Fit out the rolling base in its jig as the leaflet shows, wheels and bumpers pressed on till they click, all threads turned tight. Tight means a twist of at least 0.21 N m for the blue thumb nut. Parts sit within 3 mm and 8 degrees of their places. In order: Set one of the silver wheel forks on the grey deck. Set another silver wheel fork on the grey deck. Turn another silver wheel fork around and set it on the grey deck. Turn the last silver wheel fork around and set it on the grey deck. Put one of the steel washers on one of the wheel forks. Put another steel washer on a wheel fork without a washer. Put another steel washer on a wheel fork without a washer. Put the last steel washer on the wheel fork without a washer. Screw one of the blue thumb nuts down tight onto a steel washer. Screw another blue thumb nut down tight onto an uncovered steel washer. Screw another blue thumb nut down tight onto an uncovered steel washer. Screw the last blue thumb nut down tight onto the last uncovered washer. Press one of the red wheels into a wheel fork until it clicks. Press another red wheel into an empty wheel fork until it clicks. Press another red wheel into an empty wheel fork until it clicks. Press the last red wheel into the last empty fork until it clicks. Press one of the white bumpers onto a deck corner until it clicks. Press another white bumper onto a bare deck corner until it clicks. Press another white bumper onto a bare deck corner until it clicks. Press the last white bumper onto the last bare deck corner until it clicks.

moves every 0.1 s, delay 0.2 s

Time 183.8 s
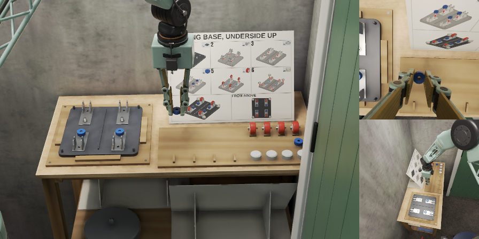C536 R484756629502600501600498492024e433581574

R445501514500482502500
R445500513500482502500
R445500513500483502500
R445500513500483502500
R445500514500483502500
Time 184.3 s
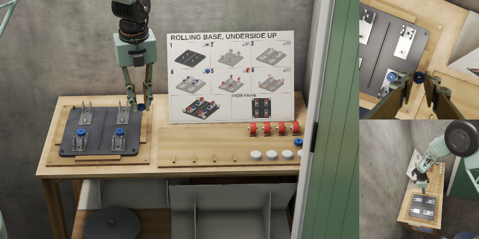C536 R455756635502600500597498524024e416575580

R445499514500482502500
R446500514500482502500
R447501513500483502500
R451502512500485502500
R456503511500486502500
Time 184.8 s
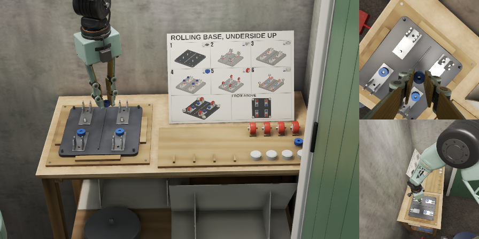C536 R426756642502600500584498554024e399571586

R465507509500488502500
R473511507500490502500
R485515504
R495515502501498502500
R500510501
